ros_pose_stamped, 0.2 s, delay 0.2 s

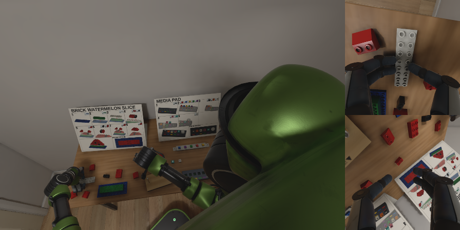R 440 -151 989, 62 12 -78, 63 51 58, 44, tips 0 -31 145, 12 30 147, -12 30 147. L 618 161 864, 2 -1 -100, 84 -55 2, 21, tips 0 19 128, 12 -19 130, -12 -19 130. Base. Camera 89 -51 1814, 45 -42 -79, -68 -74 0
right_pose: {position: {x: 0.4397, y: -0.1510, z: 0.9888}, orientation: {x: 0.445, y: 0.831, z: 0.212, w: 0.259}}
right_gripper: {position: 0.0444}
right_thumb: {thumb_x: 0.0000, thumb_y: -0.0310, thumb_z: 0.1452}
right_index: {index_x: 0.0115, index_y: 0.0304, index_z: 0.1468}
right_middle: {middle_x: -0.0115, middle_y: 0.0304, middle_z: 0.1468}
left_pose: {position: {x: 0.6184, y: 0.1607, z: 0.8641}, orientation: {x: 0.879, y: 0.476, z: 0.006, w: 0.009}}
left_gripper: {position: 0.0213}
left_thumb: {thumb_x: 0.0000, thumb_y: 0.0190, thumb_z: 0.1284}
left_index: {index_x: 0.0115, index_y: -0.0194, index_z: 0.1300}
left_middle: {middle_x: -0.0115, middle_y: -0.0193, middle_z: 0.1300}
base: {forward: 0.0000, left: 0.0000, turn_left: 0.000}

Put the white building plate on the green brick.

right_pose: {position: {x: 0.4395, y: -0.1511, z: 0.9889}, orientation: {x: 0.445, y: 0.831, z: 0.212, w: 0.259}}
right_gripper: {position: 0.0447}
right_thumb: {thumb_x: 0.0000, thumb_y: -0.0308, thumb_z: 0.1452}
right_index: {index_x: 0.0115, index_y: 0.0307, index_z: 0.1471}
right_middle: {middle_x: -0.0115, middle_y: 0.0307, middle_z: 0.1472}
left_pose: {position: {x: 0.6170, y: 0.1596, z: 0.8861}, orientation: {x: 0.879, y: 0.476, z: 0.006, w: 0.008}}
left_gripper: {position: 0.0063}
left_thumb: {thumb_x: 0.0000, thumb_y: 0.0160, thumb_z: 0.1276}
left_index: {index_x: 0.0115, index_y: -0.0182, index_z: 0.1292}
left_middle: {middle_x: -0.0115, middle_y: -0.0181, middle_z: 0.1292}
base: {forward: 0.0001, left: 0.0000, turn_left: 0.000}
